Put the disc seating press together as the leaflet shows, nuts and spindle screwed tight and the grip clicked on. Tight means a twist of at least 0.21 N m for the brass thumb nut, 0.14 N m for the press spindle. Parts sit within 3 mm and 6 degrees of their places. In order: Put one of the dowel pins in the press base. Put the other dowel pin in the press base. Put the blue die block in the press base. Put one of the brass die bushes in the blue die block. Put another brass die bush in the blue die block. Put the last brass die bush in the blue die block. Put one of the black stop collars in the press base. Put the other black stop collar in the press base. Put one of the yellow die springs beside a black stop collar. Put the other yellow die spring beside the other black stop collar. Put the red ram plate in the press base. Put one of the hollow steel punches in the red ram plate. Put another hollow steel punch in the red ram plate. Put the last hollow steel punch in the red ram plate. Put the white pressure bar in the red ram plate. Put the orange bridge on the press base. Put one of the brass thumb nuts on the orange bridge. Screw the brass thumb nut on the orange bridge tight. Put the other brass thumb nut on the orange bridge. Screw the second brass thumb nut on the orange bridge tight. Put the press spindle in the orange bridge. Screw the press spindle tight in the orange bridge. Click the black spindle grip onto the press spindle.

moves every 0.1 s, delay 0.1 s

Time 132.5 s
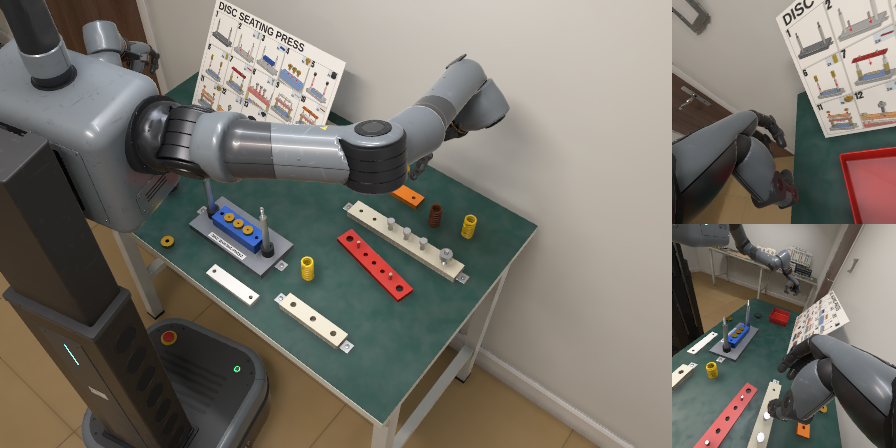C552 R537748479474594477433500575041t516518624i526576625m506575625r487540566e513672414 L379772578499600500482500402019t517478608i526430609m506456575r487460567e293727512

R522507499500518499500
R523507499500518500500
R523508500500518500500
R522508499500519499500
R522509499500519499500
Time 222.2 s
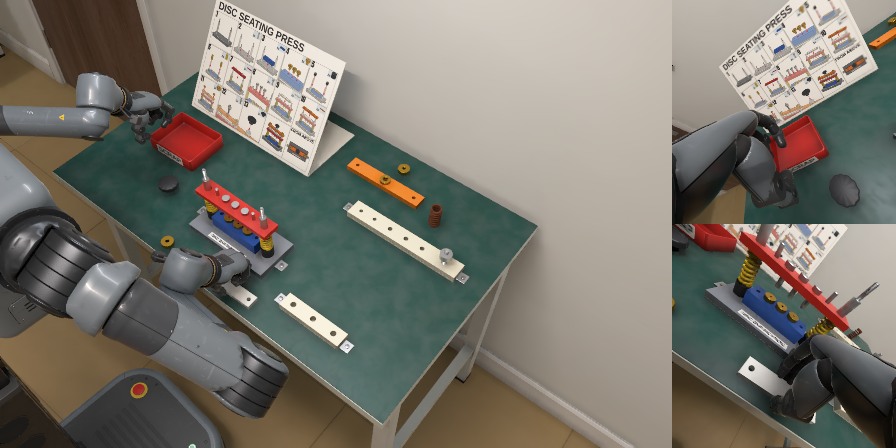C552 R442804445501600501562499579025t516523623i525564625m506565624r487541560e469723352 L393772531499600500452500412019t517478608i526430609m506456575r487460567e291727494

R501498500r500501497
R501491500e504494501
R501482501e507490500
R500474501i499488496r500501499
R500465504
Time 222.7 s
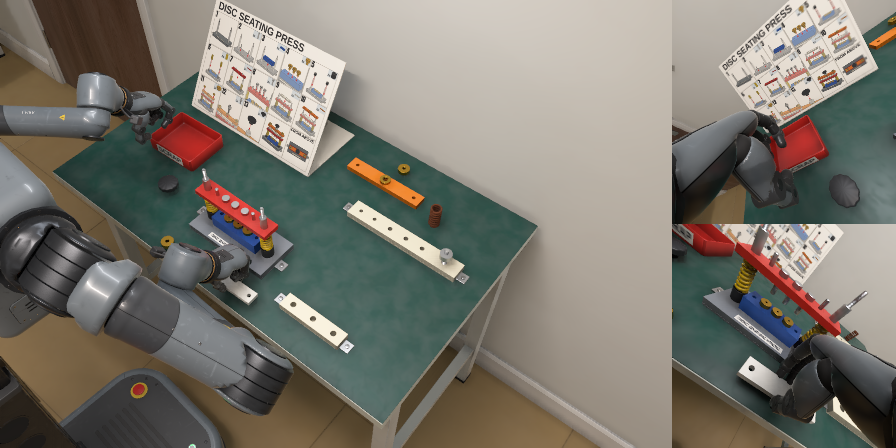C552 R443797446501600501562499579025t516524623i525564625m506565625r487542557e471720352 L393772531499600500452500412019t517478608i526430609m506456575r487460567e291727494

R500459508
R501456513499501500500e510487510
R502456519e511488517
R502458524e511490521
R502459527e510492526
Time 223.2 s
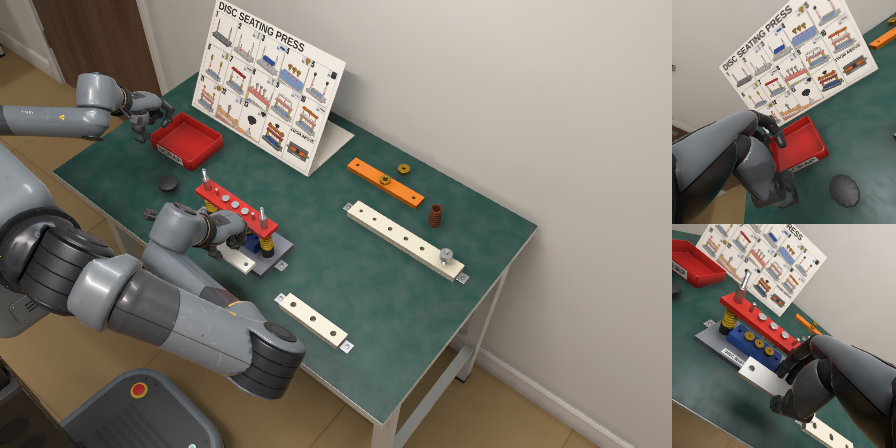C552 R443777452501600500563499578025t516524623i525564625m506565625r486542557e475714356 L393772531499600500452500412019t517478608i526430609m506456575r487460567e291727494

R503461530500501500500
R503463533
R503469536
R504477539
R504493535500501500500
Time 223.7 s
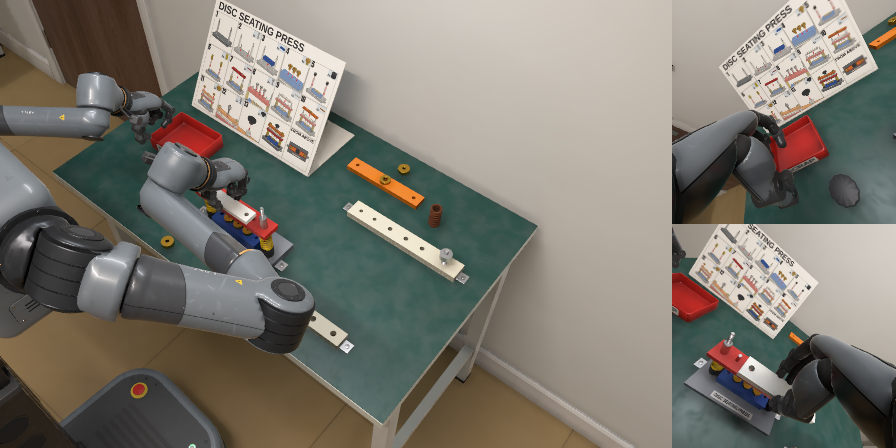C552 R444758470501600500564499577025t516524623i525564625m506565625r486542557e478712372 L393772531499600500452500412019t517478608i526430609m506456575r487460567e291727494

R502512525e497505521
R501524514
R501524505
R500520501
R500513500
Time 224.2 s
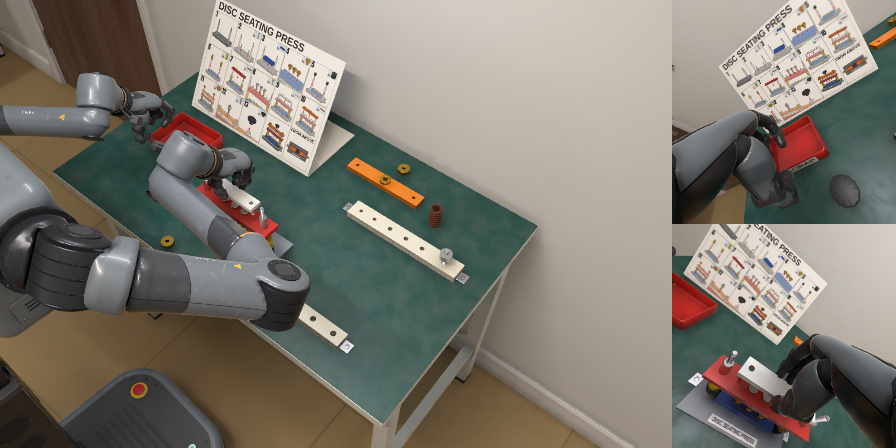C552 R445765480501600500564500577025t516524623i525564625m506565625r486542557e476715383 L393772531499600500452500412019t517478608i526430609m506456575r487460567e291727494

R500508499501500500500
R500504500
hold
hold
hold
R499501500499501499500
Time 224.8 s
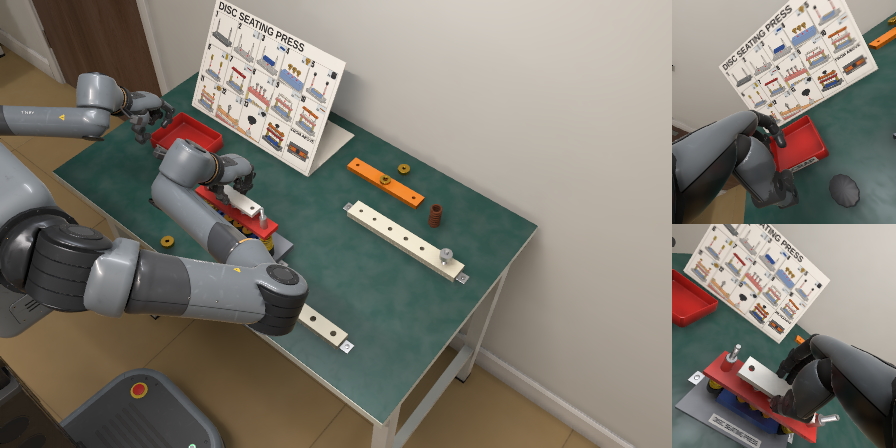C552 R445768480501600501564499577025t516524623i525564625m506565625r486542557e476717382 L393772531499600500452500412019t517478608i526430609m506456575r487460567e291727494

R499503500t504521495
R500504500499501499500
R500504499
R500504499
R500504500
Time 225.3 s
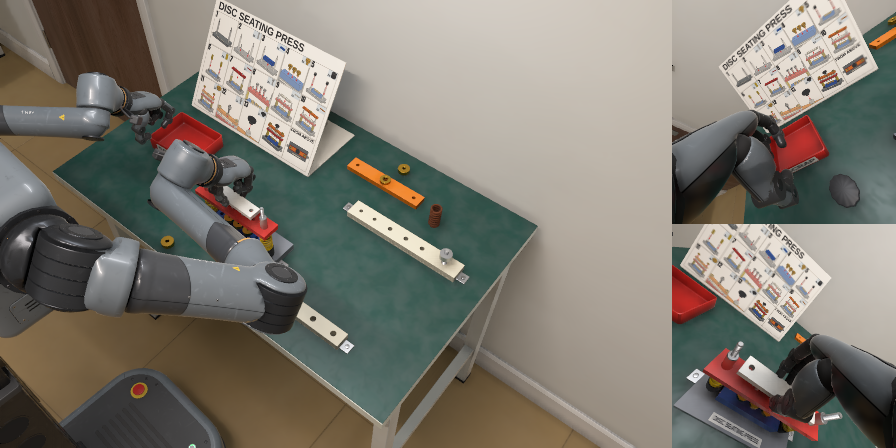C552 R445770480502600499565499576025t517523624i525564625m506564624r486542557e475718383 L393772531499600500452500412019t517478608i526430609m506456575r487460567e291727494

R500503500
R500503500
hold
hold
hold
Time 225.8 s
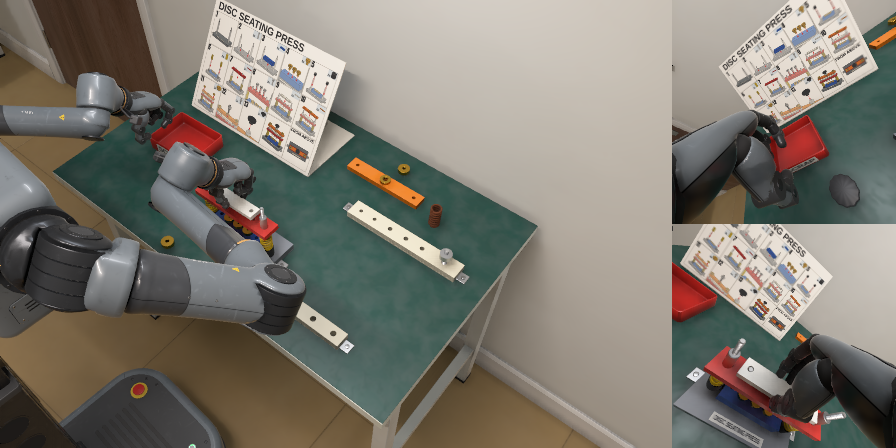C552 R445772480502600499565499576025t517523624i525564625m506564624r486542557e475718383 L393772531499600500452500412019t517478608i526430609m506456575r487460567e291727494

R500502499501499501500
R500504499
R500504499
R500504500
Rt502521494m500493497
R500505499
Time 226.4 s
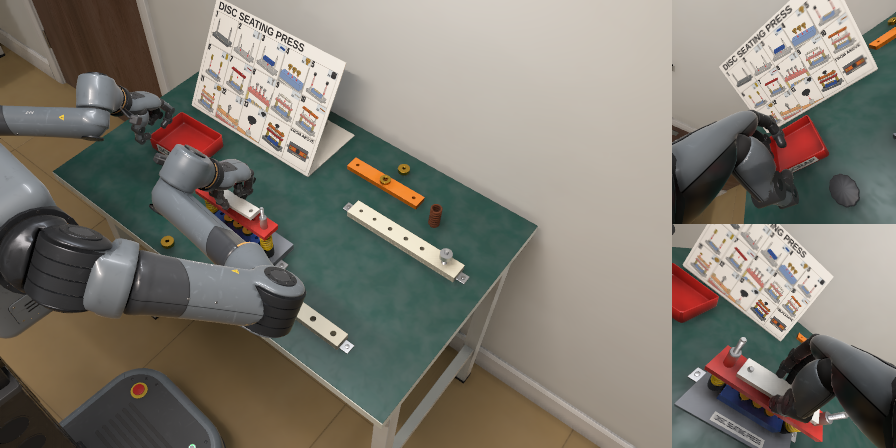C552 R445772480502600500564499577025t517523624i525564625m506564624r486542557e475719382 L393772531499600500452500412019t517478608i526430609m506456575r487460567e291727494

hold
hold
Rt501516497i499491498m500494499
Rt500505499i500497499m500498499
Rt500499500i500501500m500501500
Rt500499500i500501500
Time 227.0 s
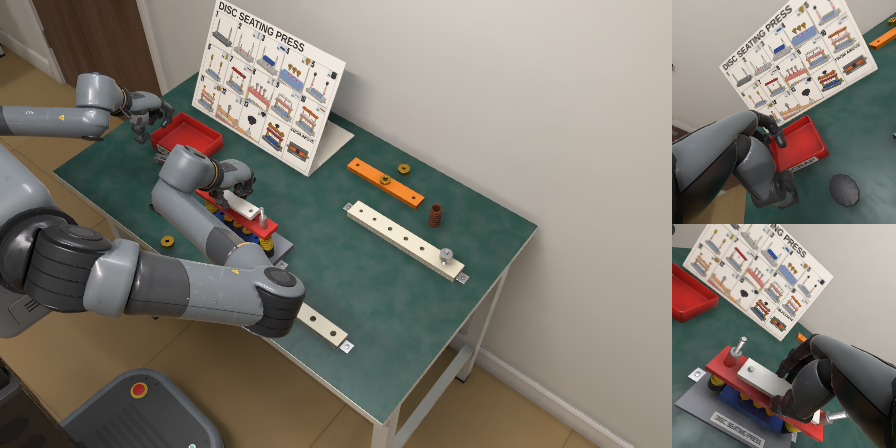C552 R445773480502600500564499576027t516522623i525565625m506565623r486542557e474719382 L393772531499600500452500412019t517478608i526430609m506456575r487460567e291727494

Rt500498500i500502500m500502500
R501501500t500498500i500502500m500502500
Rt500495500i501507500m500506500r500499502
Rt500495500i501510500m500509501r500499505
Rt500497500r500499505
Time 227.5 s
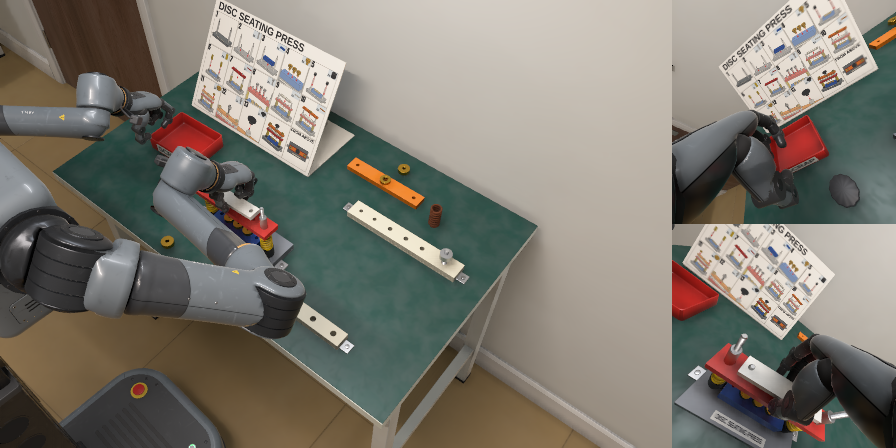C552 R445774480501600500564499576039t516517624i526573625m506572624r487541559e474719382 L393772531499600500452500412019t517478608i526430609m506456575r487460567e291727494

Rr500499506
Rt501501500r500499505
Rm500501500
Rr500500502
hold
hold
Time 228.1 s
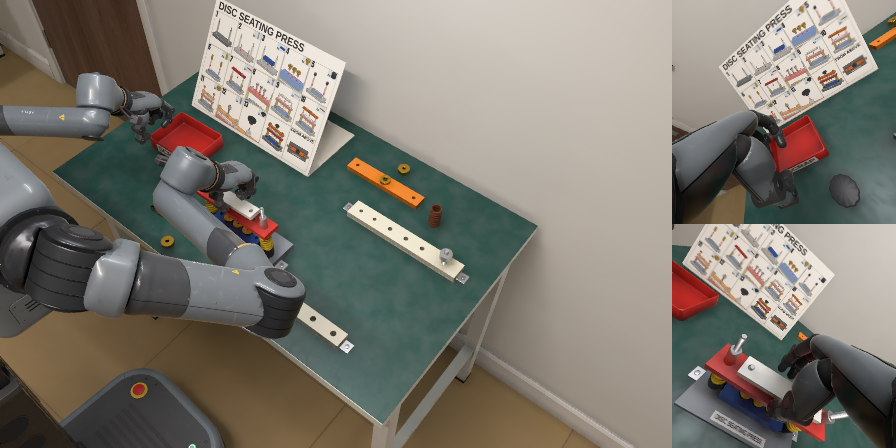C552 R445773480501600500564499576043t517517623i526577625m506576624r487540566e474719382 L393772531499600500452500412019t517478608i526430609m506456575r487460567e291727494

R500498500500498500500t500505500i499494499m500495500
R500496500500497500500
Ri499495500m500495500
R500499499t500504500i500496500m500495500
Ri500496500m500495500
Rt500504500i500495500m500495500
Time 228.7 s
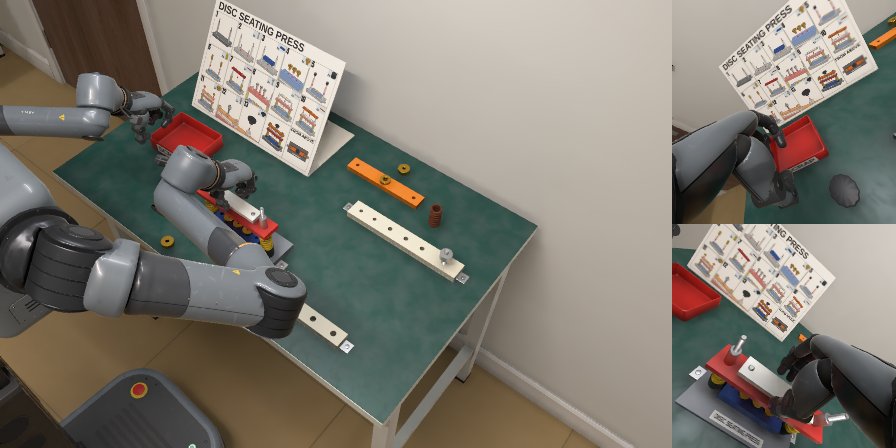C552 R445772480501600500562499578032t517522624i526570625m506570624r487540566e475718381 L393772531499600500452500412019t517478608i526430609m506456575r487460567e291727494

Rt500504500i500496500m500495500
Rt500499500i500498500m500501500
R500500500t500507498i500498499m500497498
Rt501515496i500495498m500494497r500500497
Rt501514497m500494498r500500498
Rt500503500i500498500m500499500r500500499
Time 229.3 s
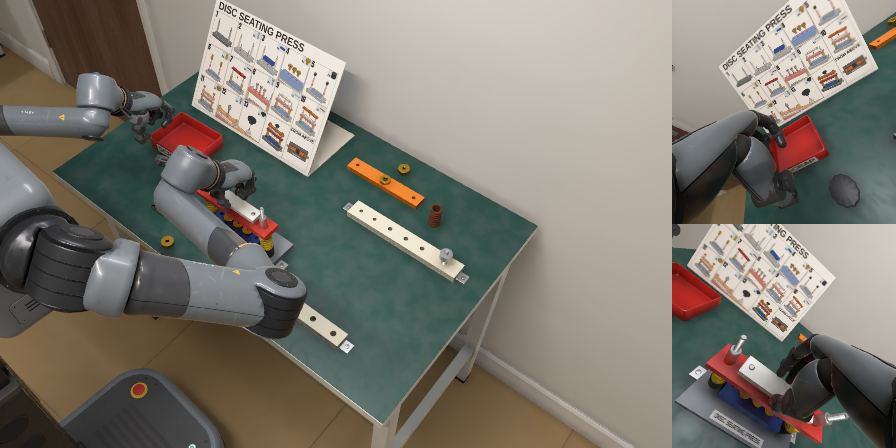C552 R445772480501600500562499578024t517526623i525566624m506566624r487540565e475718381 L393772531499600500452500412019t517478608i526430609m506456575r487460567e291727494

Rt500497501i500501501m500502501r500500502
Rt500496500i500502500
Rt500496500i500502500m500503500
Rt500496500i500503500m500503500
Rt500494500i501508500m500508500
Rt500496500m500507500
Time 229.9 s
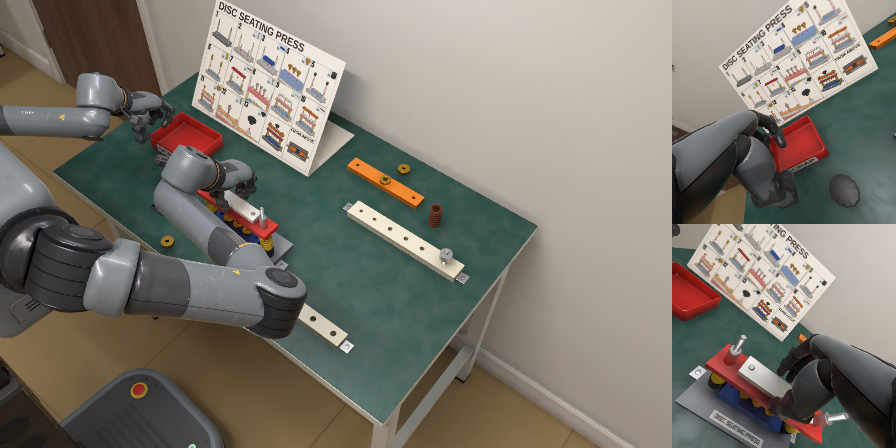C552 R445772480501600500562499578036t517519624i526571625m506572625r487540566e475718381 L393772531499600500452500412019t517478608i526430609m506456575r487460567e291727494

hold
hold
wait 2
R500492500e503494501
R500483500e505490502
R500474500
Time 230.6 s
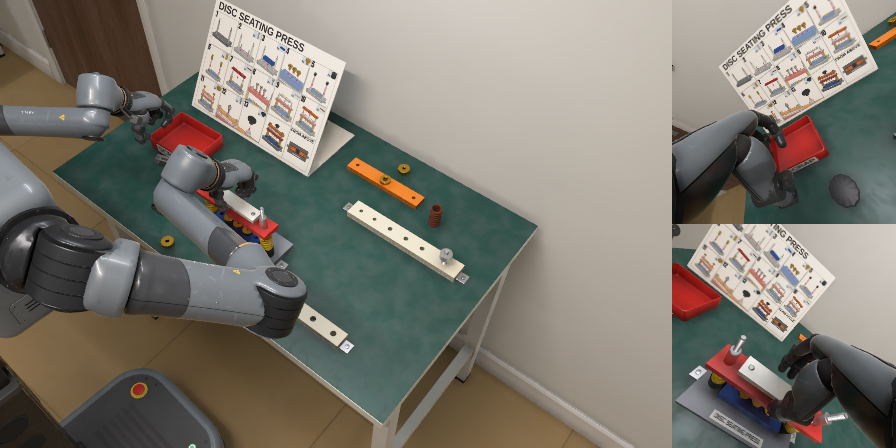C552 R445770480501600500562499578043t517517624i526576624m506576625r487540566e476716382 L393772531499600500452500412019t517478608i526430609m506456575r487460567e291727494

R500469499
R500472499
R499481500
R500489501
R500495500
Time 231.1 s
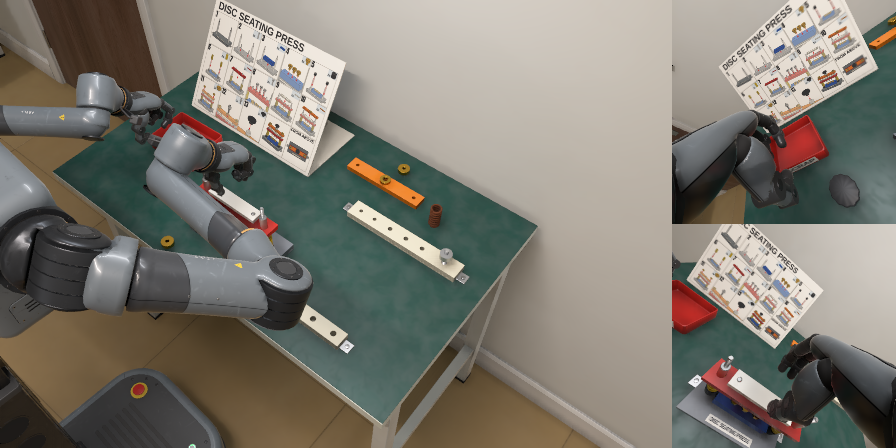C552 R445757480501600500563499578043t517517624i526576624m506576625r487540566e478712383 L393772531499600500452500412019t517478608i526430609m506456575r487460567e291727494

hold
R500500500
hold
hold
B504500500
B516500500
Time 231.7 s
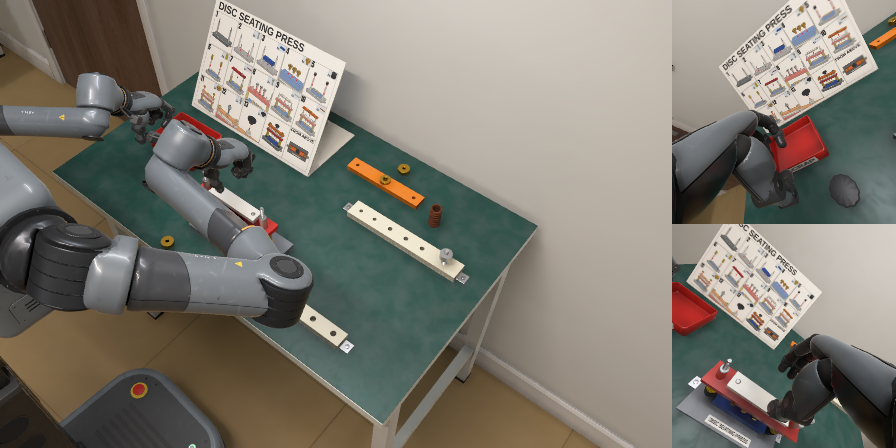C552 R445756480501600500563499578043t517517624i526576624m506576625r487540566e478712383 L393772531499600500452500412019t517478608i526430609m506456575r487460567e291727494

B532500498
B545499492
B551499489
B550499491
B543498493
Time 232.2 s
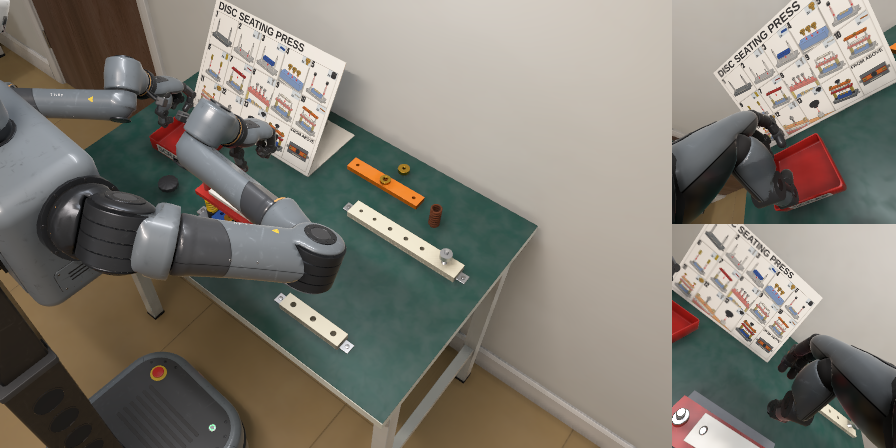C552 R461757499501600500562500579043t517517624i526576624m506576625r487540566e494712401 L408773549499600500453499412019t517478608i526430609m506456575r487460567e306727511

B529498493
B512498496
hold
hold
hold
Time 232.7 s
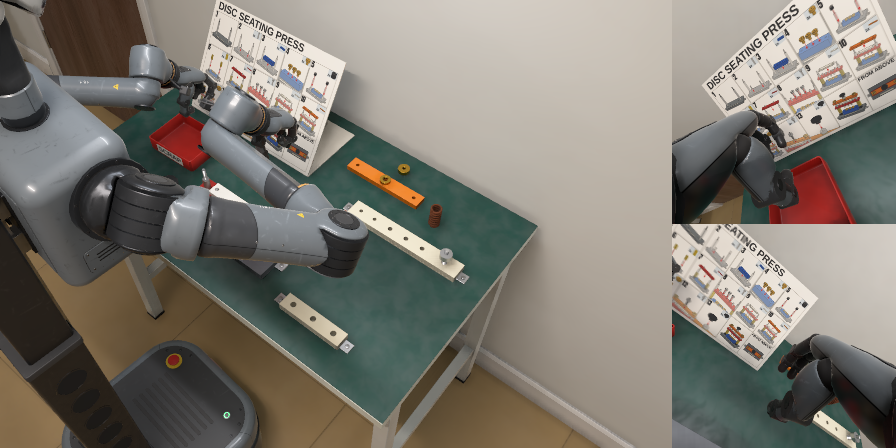C552 R467756502501600500563499578043t517517624i526576624m506576625r487540566e499712405 L415772553499600500452500412019t517478608i526430609m506456575r487460567e313727518

hold
hold
hold
hold
hold
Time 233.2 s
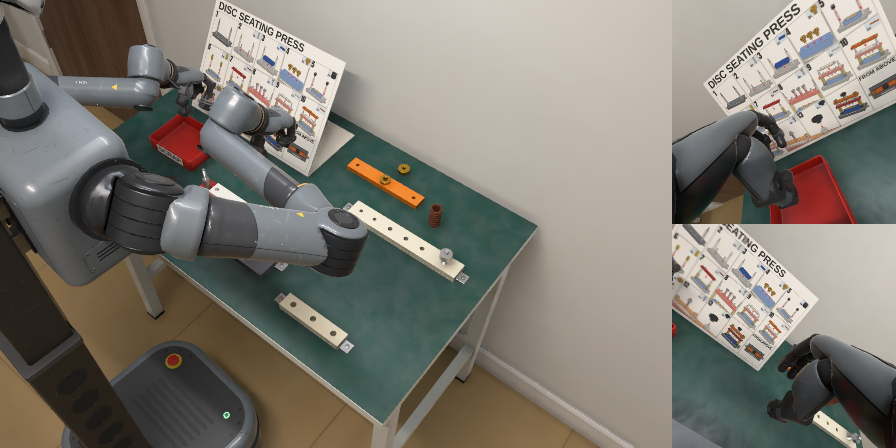C552 R466757502501600500563499578043t517517624i526576624m506576625r487540566e499712405 L414772553499600500452500412019t517478608i526430609m506456575r487460567e312727517

hold
R503494502t500498500i500502500m500502500 B500500500
R508488503t500497500i500504500m500504500
R518489505t500497500
R528496508
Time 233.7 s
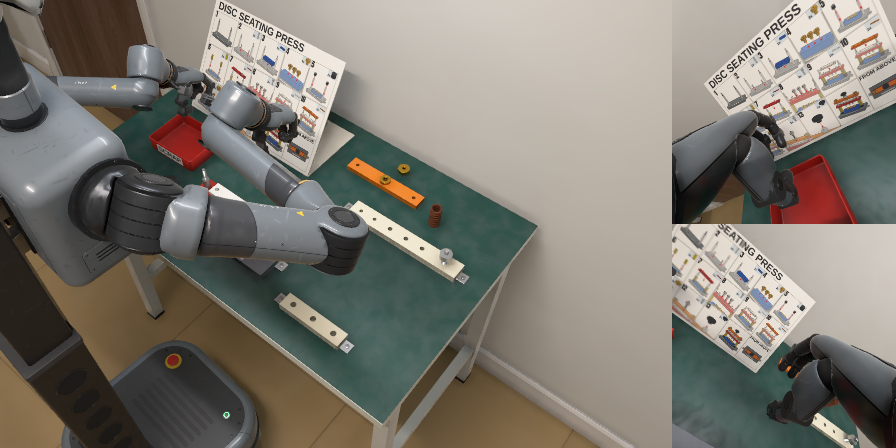C552 R470753504501600500563499578049t517514624i527579624m506580625r487540566e500710405 L414772553499600500452500412019t517478608i526430609m506456575r487460567e312727517

R537507511501500499500
R542516514
R543523514502500499500e500500497
R541527513e499502499
R540530512502500499500e498505502
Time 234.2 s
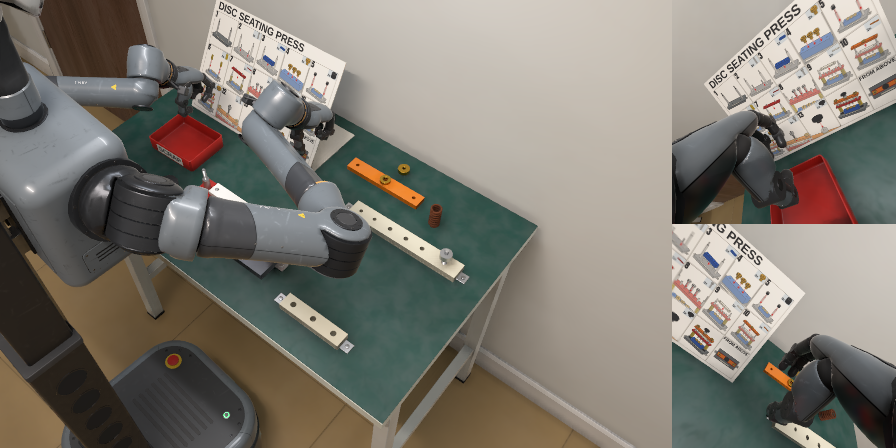C552 R489760510503600501562497578050t517514624i527580624m506580625r487540566e500709403 L414772553499600500452500412019t517478608i526430609m506456575r487460567e312727517

R539531512502500499500
R539532512502501499500
R538533513502501499500
R537533512502500499500
R536532511502500499500
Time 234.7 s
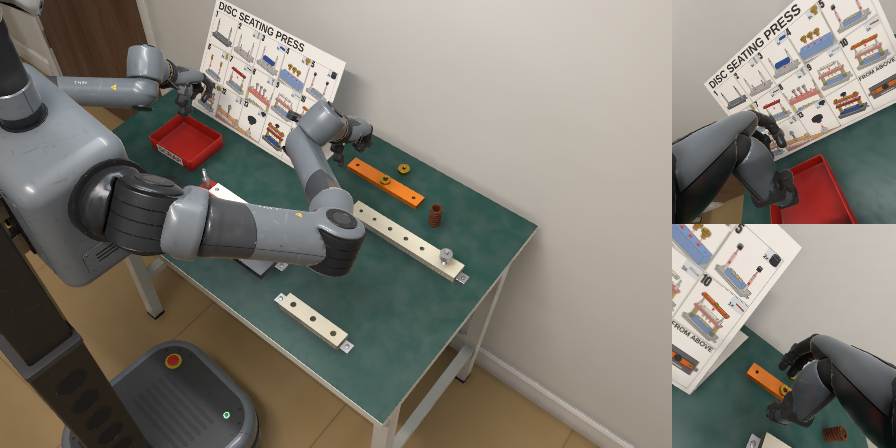C552 R513779518504600504563495578050t517514624i527580624m506580625r487540566e497714408 L414772553499600500452500412019t517478608i526430609m506456575r487460567e312727517

R532529510
R527526509501500499500
R520523507e493506515
R514520505501500499500e493505512
R507515503e494506508
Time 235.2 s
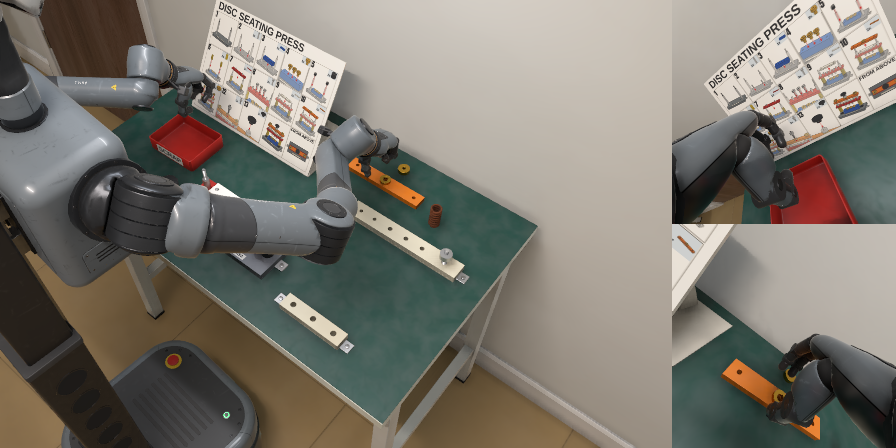C552 R525792522504600504563494578050t517514624i527580624m506580625r487540566e494718415 L414772553499600500452500412019t517478608i526430609m506456575r487460567e312727517

R502511500e496505504
R500506500
R500502500
hold
hold
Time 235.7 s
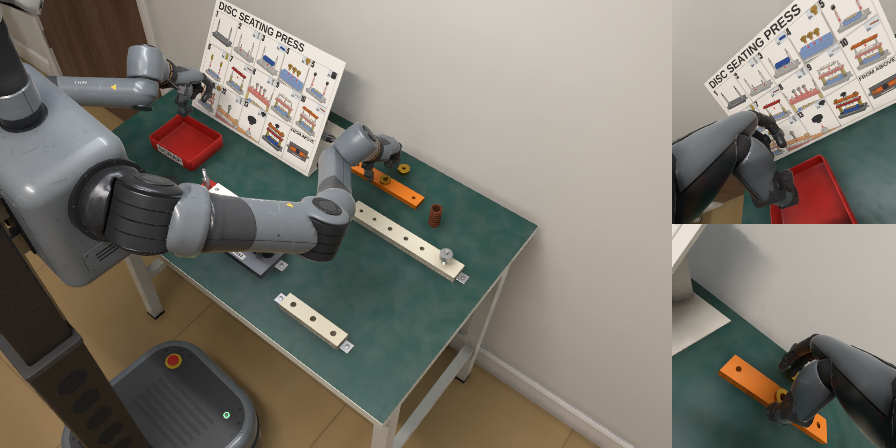C552 R527796523505600505563493578050t517514624i527580624m506580625r487540566e492719418 L414772553499600500452500412019t517478608i526430609m506456575r487460567e312727517

R500500500
hold
R500501500
R500507499
R500513499501500500500
R500516499
R500515500
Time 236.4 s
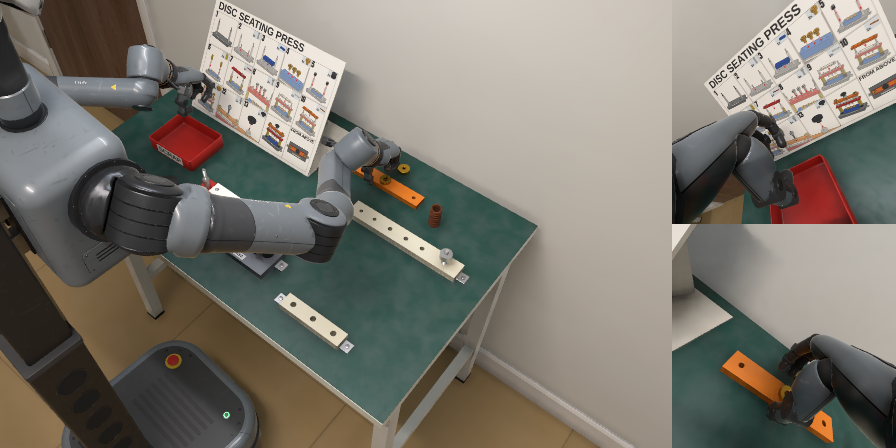C552 R527801523505600506563492578050t517514624i527580624m506580625r487540566e490722419 L414772553499600500452500412019t517478608i526430609m506456575r487460567e312727517

R500510500
R500504500
R500502500
hold
R500501499
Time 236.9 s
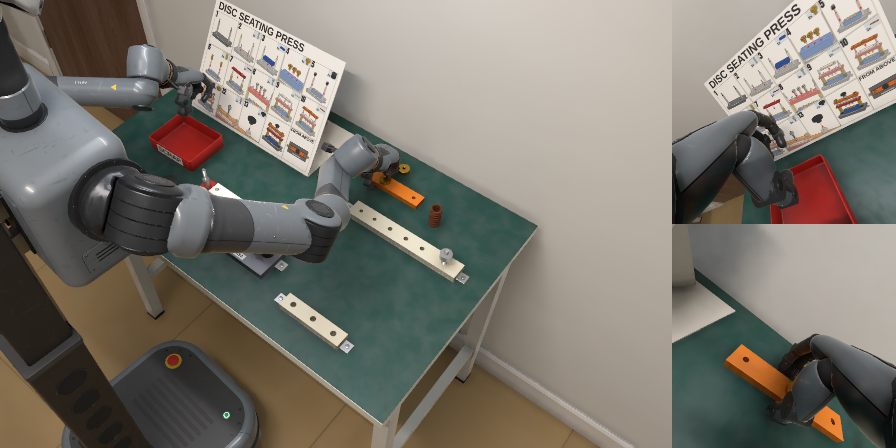C552 R527804523505600506563492578050t517514624i527580624m506580625r487540566e488724420 L414772553499600500452500412019t517478608i526430609m506456575r487460567e312727517

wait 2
R500501500t500506500i500495500m500495500
hold
Ri500495500m500495500
Rt500505500i500496500m500495500
Ri500496500m500495500
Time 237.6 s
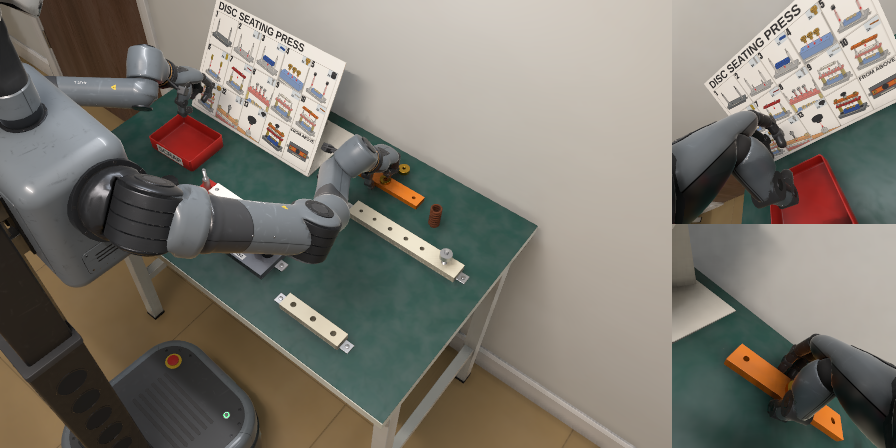C552 R527804523505600506563492578040t517519624i526575625m506575625r487540566e488724420 L414772553499600500452500412019t517478608i526430609m506456575r487460567e312727517

Rt500504500i500501500m500500499
Rt500505500m500501500
Rm500501500
Rt500505500
Rt500505500
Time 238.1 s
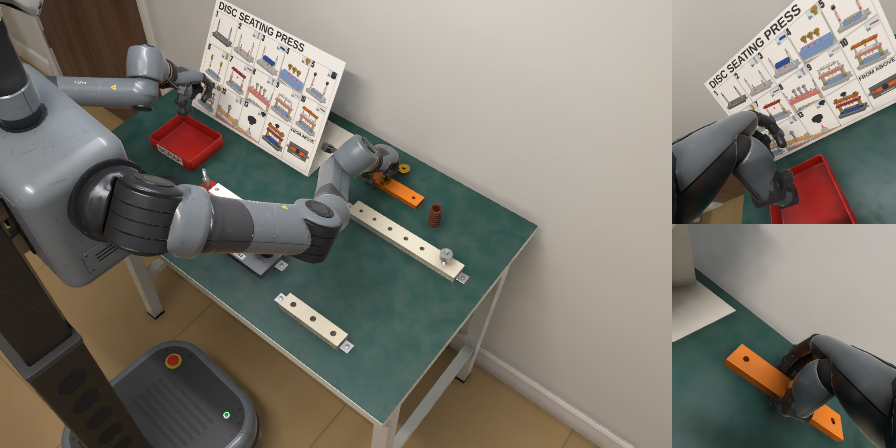C552 R527804523505600506563492578036t516523624i526575625m506575625r487540566e488724420 L414772553499600500452500412019t517478608i526430609m506456575r487460567e312727517

Rt500506500
Rt501506499i500498500m500497499
Rt502514496i499493499m500493498r500500498
Rt502522493i499489498m500488497r500500497
Rt502523493i499489498m500488497
Rt502523493i499489498m500488497r500500497
Rr500500497
hold
Rr500500497
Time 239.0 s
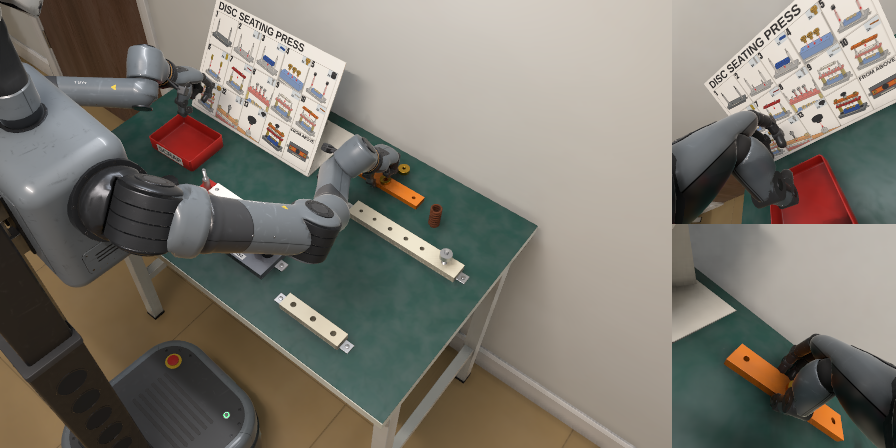C552 R527804523505600506563492578031t516526624i526573624m506573625r487541561e488724420 L414772553499600500452500412019t517478608i526430609m506456575r487460567e312727517

R500497500
R500491500
R501481500r500501498
R500470500
R499464500e514482491
R499463500m500488496r500501499
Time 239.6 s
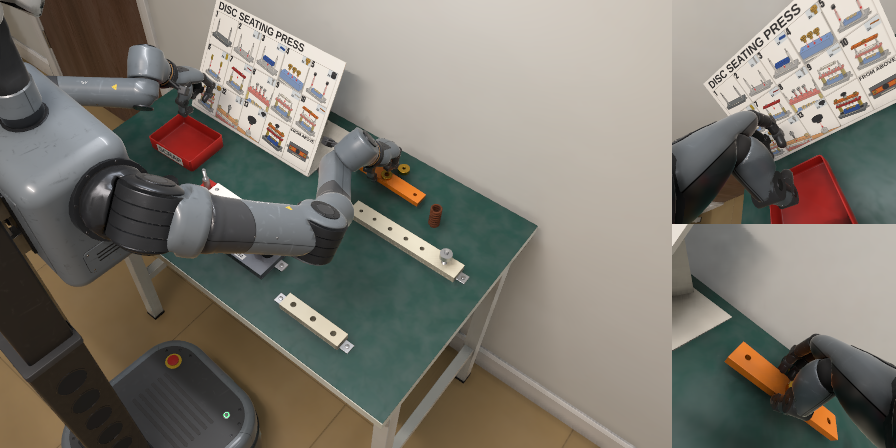C552 R527797523505600506563492578031t516526624i526573624m506573625r487541558e491721417 L414772553499600500452500412019t517478608i526430609m506456575r487460567e312727517

R500469500
R500478500
R500487500
R500493500
hold
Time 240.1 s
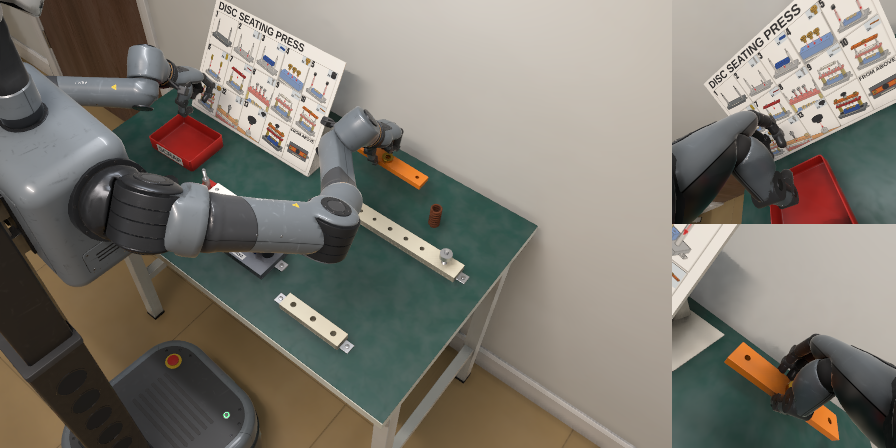C552 R527783523505600506563492578031t516526624i526573624m506573625r486542557e496714414 L414772553499600500452500412019t517478608i526430609m506456575r487460567e312727517

hold
hold
B496500500
B484500500
B468500500
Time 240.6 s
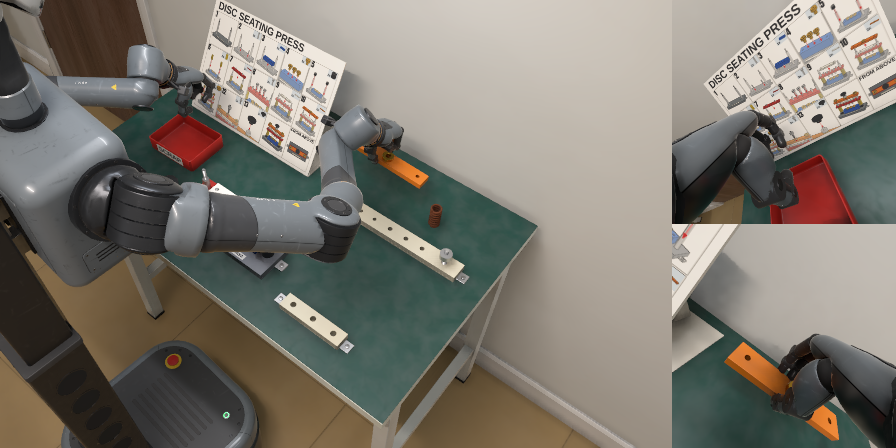C552 R526783522505600506563493578031t516526624i526573624m506573625r486542557e494714412 L413773553499600500452500412019t517478608i526430609m506456575r487460567e310727515

B455500499
B449500499
B451500499
B459500499
B472500499
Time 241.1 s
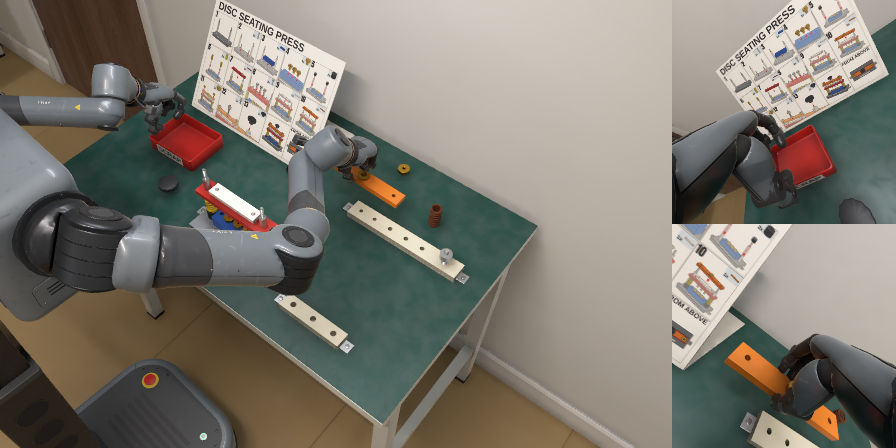C552 R508781503505600507563492578031t516526624i526573624m506573625r486542557e477714394 L395772534499600501452501412019t517478608i526430609m506456575r487460567e293727497

hold
hold
hold
hold
hold
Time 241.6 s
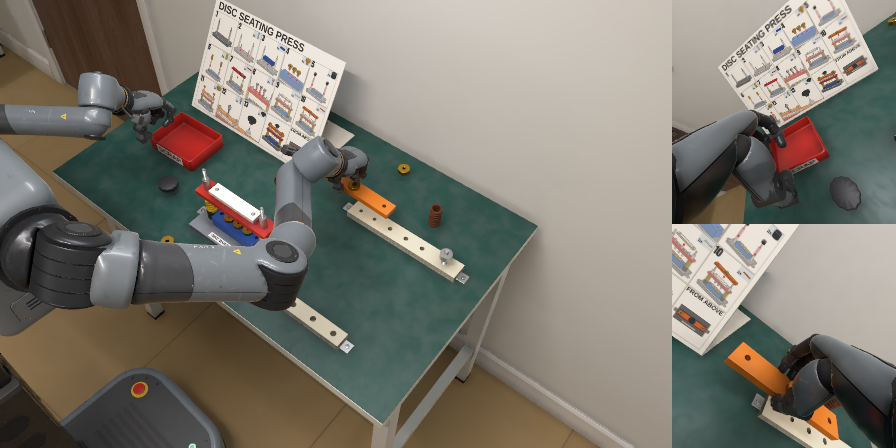C552 R507783501505600506563492577031t516526624i526573624m506573625r486542557e475714391 L394773532499600500452500412019t517478608i526430609m506456575r487460567e292727495

hold
hold
hold
hold
hold
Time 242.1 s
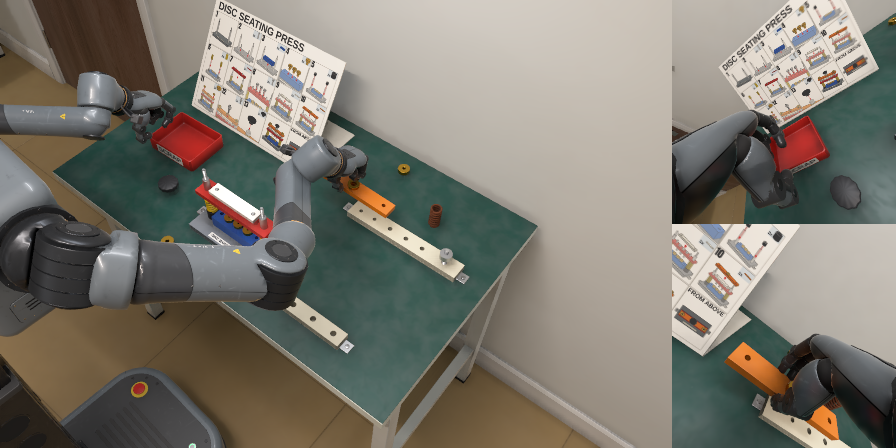C552 R506783501505600506563492578031t516526624i526573624m506573625r486542557e475714392 L393772531499600500452500412019t517478608i526430609m506456575r487460567e292727495

R496491498
R493484497
R485480496
R476478494
R468475491
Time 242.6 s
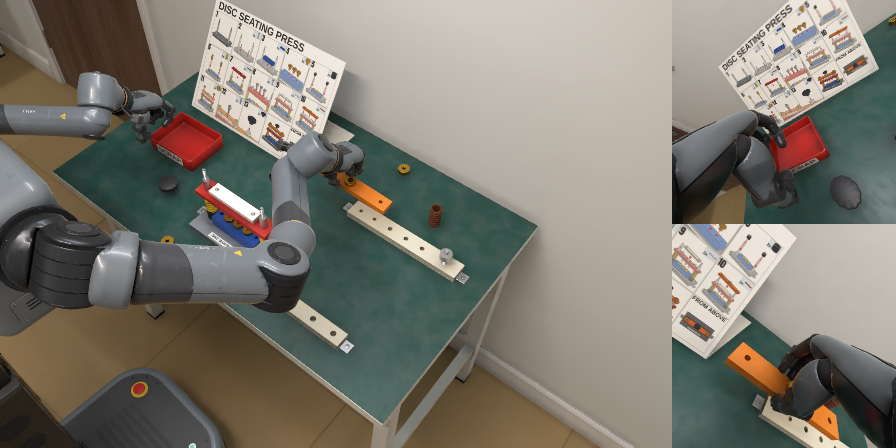C552 R503778500505600506563492577031t516526624i526573624m506573625r486542557e477712389 L393772531499600500452500412019t517478608i526430609m506456575r487460567e292727495

R461473489t504523493
R457473488e505492487
R456473488e504492490
R455475487e502495493
R455475487e501497497
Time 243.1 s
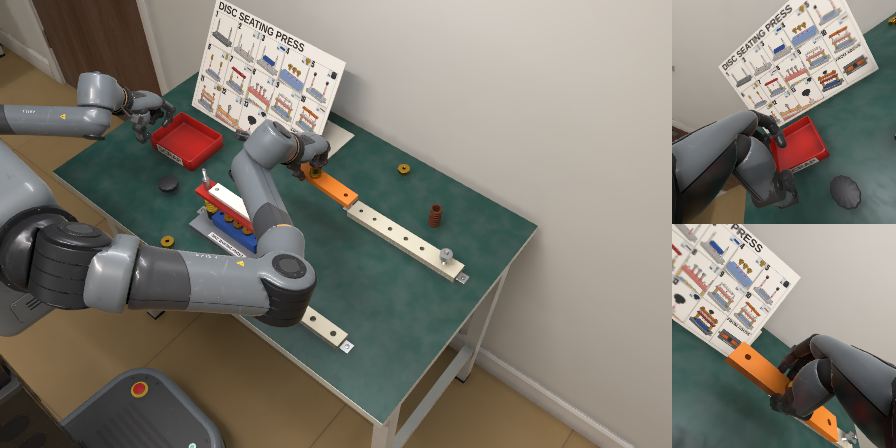C552 R480763493505600507563491577031t517526624i526573624m506573625r486542557e479709381 L393772531499600500452500412019t517478608i526430609m506456575r487460567e292727495

R455477487e501498500
R454478488e500500503
R453482487e499501506
R453486487e498504509
R457493489e496507512
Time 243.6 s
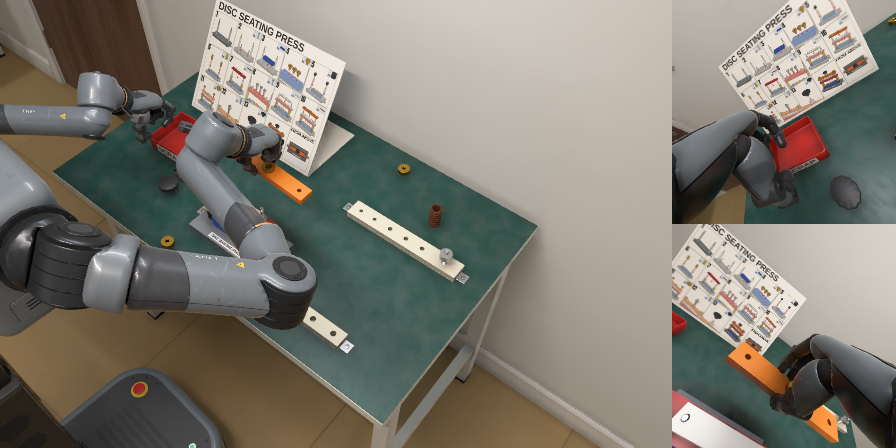C552 R456752486505600507563491577031t517526624i526573624m506573625r486542557e479710382 L393772531499600500452500412019t517478608i526430609m506456575r487460567e292727495

R463499490e495509511
R473508493e495510507
R483514495e495510504
R492513498e497507501
R497509499e498504500
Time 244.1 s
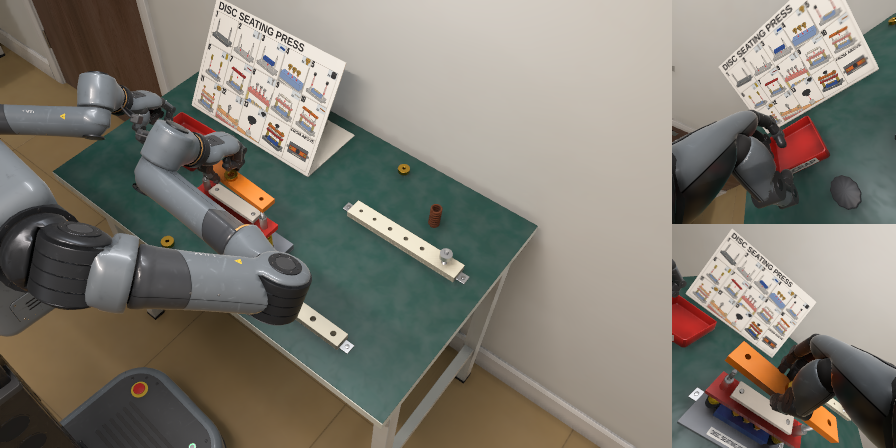C552 R441755481505600507563492577031t517526624i526573624m506573625r486542557e476715385 L393772531499600500452500412019t517478608i526430609m506456575r487460567e292727495

R500505500t501523493m500488495e499501500
R500502500
hold
hold
R500501500498500498500
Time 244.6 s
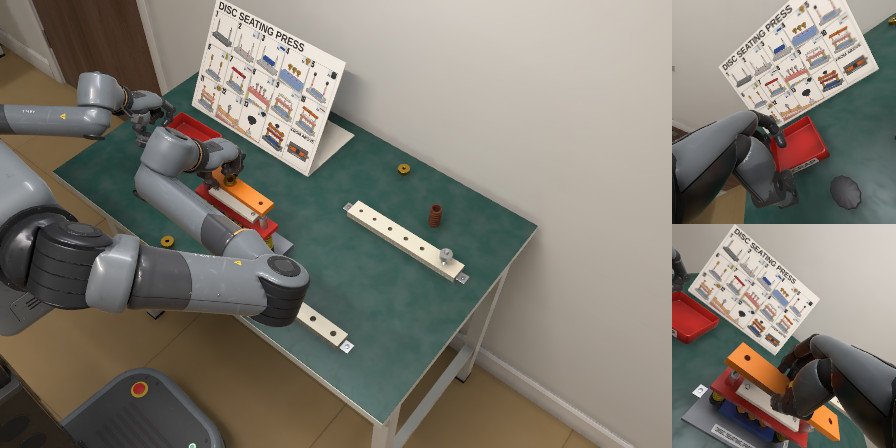C552 R441757482505600507563492577031t516526624i526573624m506573624r486542557e476715385 L393772531499600500452500412019t517478608i526430609m506456575r487460567e292727495

R499502500497499497500
R499501500497499497500
R500501500497499497500
R499501500498500497500
R499500500
